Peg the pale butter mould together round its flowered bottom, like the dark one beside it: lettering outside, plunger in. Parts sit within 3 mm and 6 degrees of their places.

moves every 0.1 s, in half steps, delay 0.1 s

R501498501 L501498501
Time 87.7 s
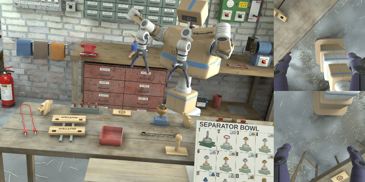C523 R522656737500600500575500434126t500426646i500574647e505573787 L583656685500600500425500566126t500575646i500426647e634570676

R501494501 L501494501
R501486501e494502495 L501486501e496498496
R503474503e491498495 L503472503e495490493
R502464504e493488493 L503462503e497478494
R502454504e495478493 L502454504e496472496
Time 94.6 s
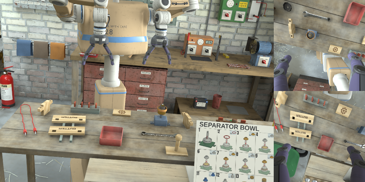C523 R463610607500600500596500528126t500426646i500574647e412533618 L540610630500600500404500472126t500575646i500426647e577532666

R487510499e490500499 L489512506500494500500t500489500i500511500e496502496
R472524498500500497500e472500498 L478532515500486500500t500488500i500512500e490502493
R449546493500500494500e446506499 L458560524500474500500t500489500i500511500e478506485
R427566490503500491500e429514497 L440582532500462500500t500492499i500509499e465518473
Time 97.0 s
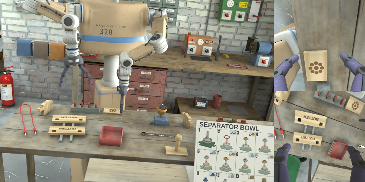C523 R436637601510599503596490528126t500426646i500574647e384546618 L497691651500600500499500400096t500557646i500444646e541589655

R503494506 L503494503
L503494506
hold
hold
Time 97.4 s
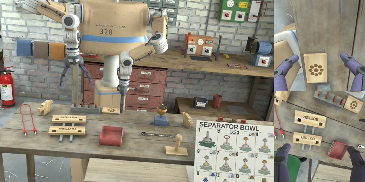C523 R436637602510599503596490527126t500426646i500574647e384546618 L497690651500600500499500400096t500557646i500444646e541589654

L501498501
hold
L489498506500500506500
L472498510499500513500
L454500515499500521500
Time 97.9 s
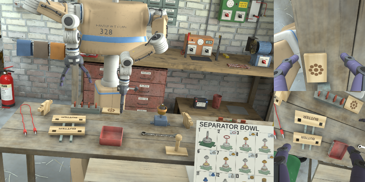C523 R436637602510599503596490528126t500426646i500574647e384546618 L496690651498600500499500400096t500557646i500444646e541589655

L443502518500500530500
L452500516501500525500
L472498510499500516500
L486498506
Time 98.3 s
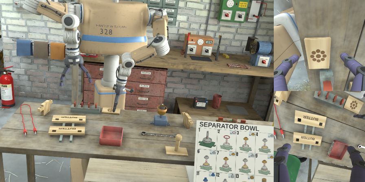C523 R436637602510599503596490528126t500426646i500574647e384546618 L485691654482598500499500400096t500557646i500444646e544593656

L494498503500500503500
hold
hold
L503506503
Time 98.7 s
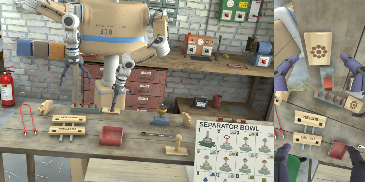C523 R436637602510599503596490528126t500426646i500574647e384546618 L483691654478598500499500400096t500557646i500444646e544593656

L504516504
L503526503499502501500
L503530503
L503526503
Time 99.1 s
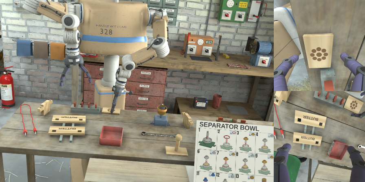C523 R436637602510599503596490528126t500426646i500574647e384546618 L483695654478598500498500400096t500557646i500444646e544596657

L500516503
hold
hold
hold
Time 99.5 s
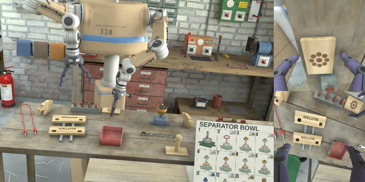C523 R436637602510599503596490528126t500426646i500574647e384546618 L483699654478597500498500400096t500557646i500444646e543598659

Lt500493500i500505500
hold
Li500506500
Li500506500
Li500506500
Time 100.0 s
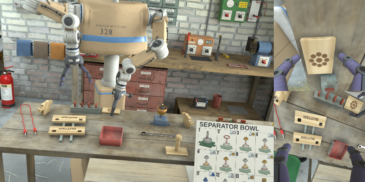C523 R436637602510599503596490528126t500426646i500574647e384546618 L483699654478597500498500400086t500551646i500448646e543598659

Li500506500
Lt500498500i500505500
Lt500497500i500505500
Lt500496500i500505500
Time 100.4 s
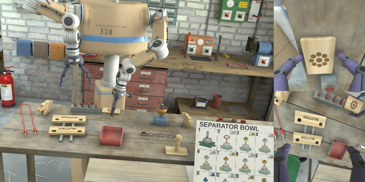C523 R436637602510599503596490528126t500426646i500574647e384546618 L483699654478597500498500400078t500550646i500455646e543598659

Lt500496500i500505500
Lt500497500i500505500
Lt500497500i500505500
Lt500497500i500505500
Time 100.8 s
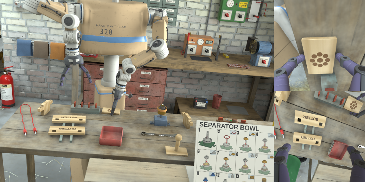C523 R436637602510599503596490528126t500426646i500574647e384546618 L483699654478597500498500400069t500545646i500460646e543598659

Lt500501500i500500501
Lt500495499i500508499
Lt500489499i500516497
Lt500484498i500523495
hold
Lt500483498i500523495
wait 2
L507498498
L514498494
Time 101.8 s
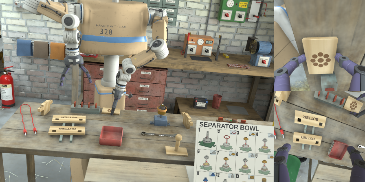C523 R436637602510599503596490528126t500426646i500574647e384546618 L483699654478597500498500400063t500543646i500463646e543598659

L526496486
L535494480
L539494476
L542496476
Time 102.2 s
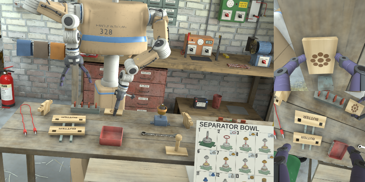C523 R436637602510599503596490528126t500426646i500574647e384546618 L488699651478597500498500400063t500543646i500463646e547597658

L540498477
L537500477
L532500480
L524498486
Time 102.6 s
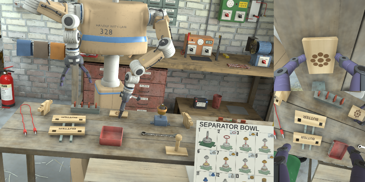C523 R437637602510599503596490528126t500426646i500574647e384546618 L496699646478597500498500400063t500543646i500463646e553595658

L515498492
L511498497
hold
hold
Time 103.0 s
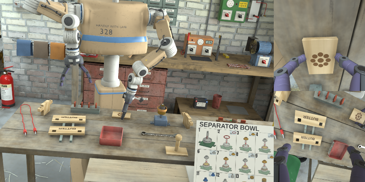C523 R436637602510599503596490528126t500426646i500574647e384546618 L500699643478597500498500400063t500543646i500463646e555594658

hold
Rt500512500i500488500 Lt500492499i500512498
L500496503t500501500i500501500
Rt500511500i500489500 L500494503t500502500i500498500
R499498504t500507499i500490499 L501490501t500504500i500496500
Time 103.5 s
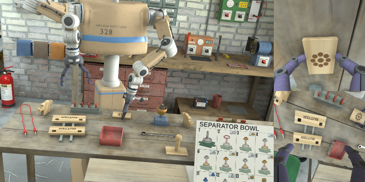C523 R436637602510599503596490528113t500435647i500564647e384546618 L500699643478597500498500400064t500544646i500463646e555594658

R489504512500502500500t500506500i500489500 L501480501t500509500i500487500
R475514521501506501500t500505500i500489500 L503464503t500513500i500482500
R448528539504512501500t500506500i500488500 L512434505501500499500t500507500i500487500
R424536552506518503500t500507500i500489500 L529408507500500497500e536432484
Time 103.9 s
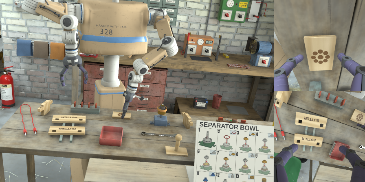C523 R434639603509600503596490525093t500443646i500552647e381547618 L500695643478597500498499400084t500553646i500452647e557592657

R413538561507522504500t500508500i500489500 L554406512500500494500
R412538563509524505500t500508500i500488500 L581418515500500494500
R413540561509524505500t500508500i500488500 L598436517500500494500
R415542560509524505500t500508500i500495500 L608446519500500492500
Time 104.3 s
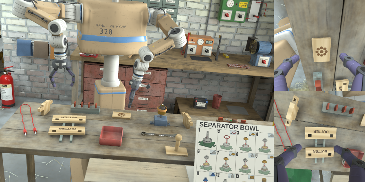C523 R416648615508599507599491510071t500452646i500540647e365553626 L511676645481598499498499400093t500555646i500445646e569577656

R416546558507524507500t500508500i500495500 L610454520500500492500
R417554557507526507500t500511500e446546556 L611458521501500493500
R424564552507526507500t500503500i500492499e458548551 L613462520500500494500
R437572545507524507500t500515497i500476493e475542536 L607464517500500494500e566458556
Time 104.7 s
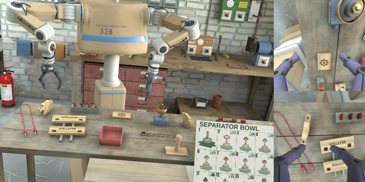C523 R397659627506599512599495491053t500462646i500532647e351562639 L534666648486599498498498400093t500555646i500445646e587567665

R456574530505518507500t500504499i500494499 L594466516500500494500
R477566516503512506500t500502500i500506501 L574470514
R493544507501506501500 L548480509500500497500
R500524503 L528486505
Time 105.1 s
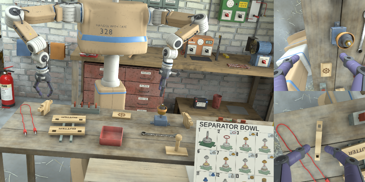C523 R387674634504599516597500477035t500470645i500522645e349570642 L554659652489599497498497400093t500555646i500445646e600559677

R500508503 L510492504
L502496504501500499500
hold
hold
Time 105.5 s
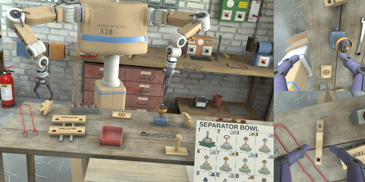C523 R387678634504599516597500476045t500468646i500530647e349571642 L558658652490599498498497400093t500555646i500445646e602558680

L501498501
hold
R500500503t500505500i500495500
R500508503
R500518503t500505500i500495500
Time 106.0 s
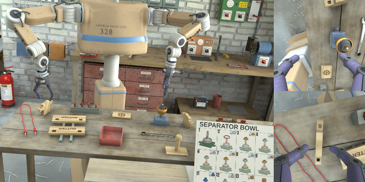C523 R387678634504599516597500476044t500469646i500530647e349571642 L558658652490600498498498400093t500555646i500445646e601558680

R500526503499502501500t500505500i500495500e508520494 L500498503
R499528501t500505500i500495500
R500528503t500505500i500495500
R501522501t500505500i500495500
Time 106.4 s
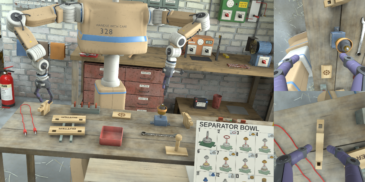C523 R386684634503599515597500475031t500476646i500524646e351575641 L558658652490600498498498400093t500555646i500445646e601558679

R501514501t500505500i500495500
R500508503t500505500i500495500
Rt500505500i500495500
Rt500505500i500495500
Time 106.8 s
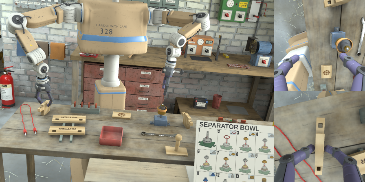C523 R386688634503599515597500475019t500482646i500518647e352577639 L558658652490600498498498400093t500555646i500445646e601558679

Rt500499500i500495500
Rt500507497i500489496
Rt500515493i500478489
Rt500522489i500471483
hold
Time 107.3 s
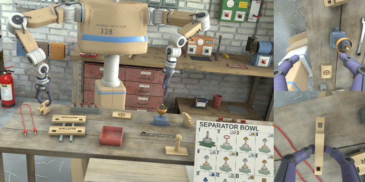C523 R386688634504599515597500475013t500484646i500514646e352577639 L558658652490600498498498400093t500555646i500445646e601558679

Rt500522490i500472485
Rt500521490
hold
R501488501
R501472501
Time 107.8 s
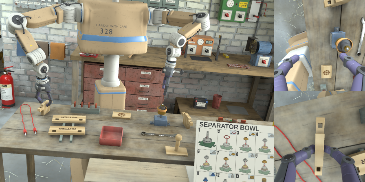C523 R386688634504599515597500475011t500485645i500514646e352577639 L558658652490600498498498400093t500555646i500445646e601558679

R516448501500498500500
R543424501500496500500
R571420500500494500500
R592434501500492500500
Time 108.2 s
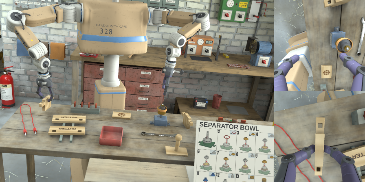C523 R390678634504599515597500477011t500485645i500514646e351573640 L557658652490600498498498400093t500555646i500445646e601558679

R608450504501492501500e571492424
R611464507501494501500e592496419
R615474508500494500500e603498424
R616482510501494499500
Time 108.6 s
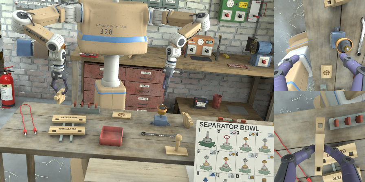C523 R412667634502599515598501482011t500485645i500514646e365571626 L558658652490600498498498400093t500555646i500445646e601558679

R615486511501494499500
R614492513500494500500
R615498514500494500500
R618502514499494499500
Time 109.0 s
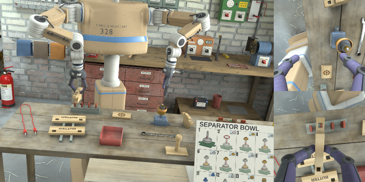C523 R437665636501599515599501487011t500485645i500514646e390573614 L558658652490600498498498400093t500555646i500445646e601558679

R614508515500494497500
R614516518500492497500e619516507
R611526518499492499500e618516517
R603538519499494499500
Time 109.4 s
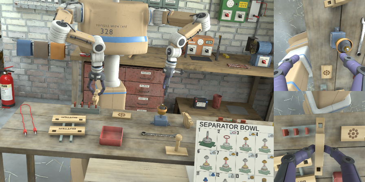C523 R462667639501599516600501492011t500485645i500514646e416576613 L558658652490599498498498400093t500555646i500445646e601558680

R581550518500494497500
R550560514499494499500
R521554506
R501534501
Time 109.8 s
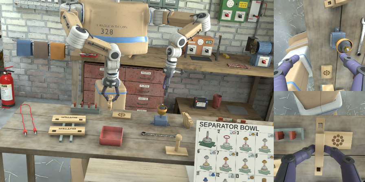C523 R480678643499599516600501496011t500485645i500514646e435584619 L558658652490599498498498400093t500555646i500445646e601558679

R497516500
hold
hold
hold
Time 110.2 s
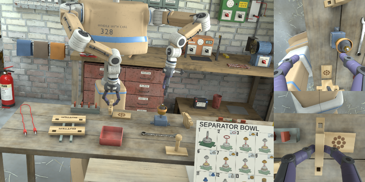C523 R481683643500599515600501497011t500485645i500514646e436587621 L558658652490599498498498400093t500555646i500445646e601558679

hold
hold
R493498499
hold
hold
